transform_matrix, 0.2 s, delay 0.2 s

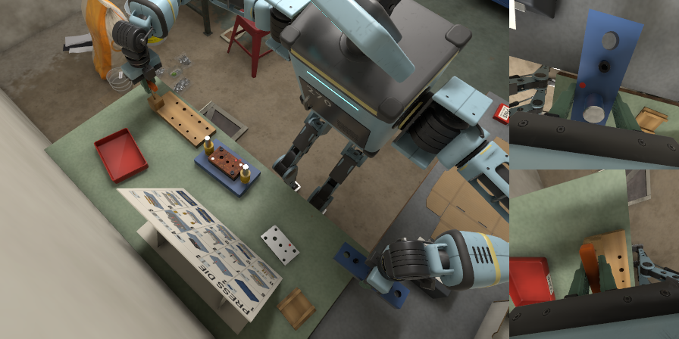R 423 -507 116, -1 -1 -100, -100 -5 1, 15. L 360 386 85, 1 0 -100, 99 11 1, 56. Base. Camera 690 226 938, -34 -29 -89, -72 70 4
right matrix: 0.048 -0.999 -0.008 0.423 -0.999 -0.048 -0.005 -0.507 0.005 0.008 -1.000 0.116; gripper: 0.015
left matrix: -0.113 0.994 0.009 0.360 0.994 0.113 -0.003 0.386 -0.004 0.009 -1.000 0.085; gripper: 0.056
base: 0.000 0.000 0.000

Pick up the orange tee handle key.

right matrix: -0.263 -0.965 -0.009 0.423 -0.965 0.263 -0.004 -0.505 0.006 0.007 -1.000 0.181; gripper: 0.000
left matrix: -0.113 0.993 0.012 0.359 0.994 0.113 -0.002 0.386 -0.003 0.011 -1.000 0.094; gripper: 0.046
